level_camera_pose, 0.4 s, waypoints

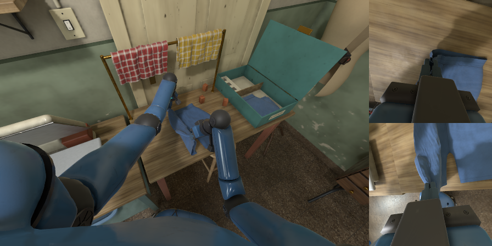R 42 608 380, -39 89 23, 85 26 45, 3. L -105 682 656, -13 99 8, 88 7 48, 8. Base. Head 12 53. Camera 782, 0 79 61, 100 0 0
R510652345461589523585526545003 L474671414487599508588507548008 B500500500 E500500

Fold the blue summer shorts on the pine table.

R520650350457588522584530545000 L478669416484598509588510547007
